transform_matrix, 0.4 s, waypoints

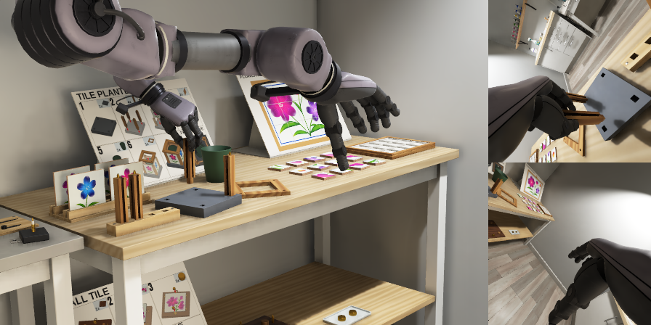R 299 -290 273, 39 -7 -92, 86 39 34, 96, tips 15 -12 123, 26 105 124, 5 106 125, -16 106 122, -40 102 103. L 468 455 147, 44 12 -89, -26 96 -1, 14, tips 15 -32 124, 22 -61 125, 5 -60 125, -12 -42 56, -28 -40 51. Base. Camera -529 -1107 494, 59 78 -21, 80 -60 -3
right matrix: -0.333 0.858 0.391 0.299 0.919 0.389 -0.072 -0.290 -0.214 0.335 -0.918 0.273; gripper: 0.096; thumb: 0.015 -0.012 0.123; index: 0.026 0.105 0.124; middle: 0.005 0.106 0.125; ring: -0.016 0.106 0.122; little: -0.040 0.102 0.103
left matrix: -0.857 -0.263 0.443 0.468 -0.236 0.965 0.116 0.455 -0.458 -0.005 -0.889 0.147; gripper: 0.014; thumb: 0.015 -0.032 0.124; index: 0.022 -0.061 0.125; middle: 0.005 -0.060 0.125; ring: -0.012 -0.042 0.056; little: -0.028 -0.040 0.051
base: 0.000 0.000 0.000

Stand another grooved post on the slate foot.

right matrix: -0.333 0.858 0.390 0.299 0.919 0.389 -0.070 -0.289 -0.212 0.335 -0.918 0.273
left matrix: -0.845 -0.304 0.440 0.493 -0.272 0.953 0.135 0.472 -0.460 -0.005 -0.888 0.137; gripper: 0.000; thumb: 0.018 -0.063 0.111; index: 0.021 -0.046 0.119; middle: 0.005 -0.044 0.117; little: -0.027 -0.040 0.051
